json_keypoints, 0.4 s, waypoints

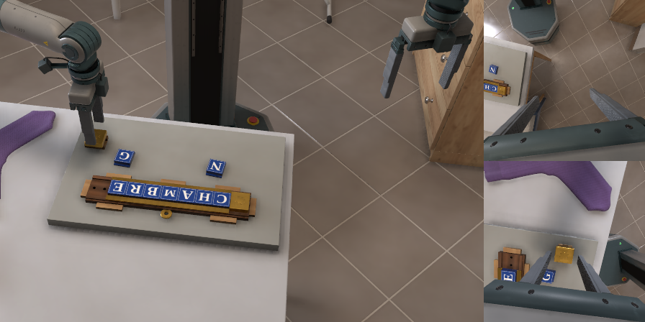R 432 -408 75, 0 0 -100, -93 37 0, 67. L 699 256 319, 0 0 -100, 0 100 0, 128. Base. Camera 1513 -417 1133, -63 23 -74, 28 96 6
{"right": {"points": [432.1, -408.0, 194.8, 472.6, -423.6, 74.8, 391.8, -391.8, 74.8]}, "left": {"points": [699.5, 255.5, 438.8, 699.1, 329.7, 318.9, 699.3, 181.7, 318.7]}, "base": [0.0, 0.0, 0.000]}

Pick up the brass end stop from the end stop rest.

{"right": {"points": [432.1, -408.6, 174.9, 472.4, -424.2, 54.9, 391.8, -392.2, 55.0]}, "left": {"points": [699.6, 255.7, 438.9, 699.2, 329.8, 319.0, 699.4, 181.8, 318.8]}, "base": [0.2, 0.0, 0.000]}
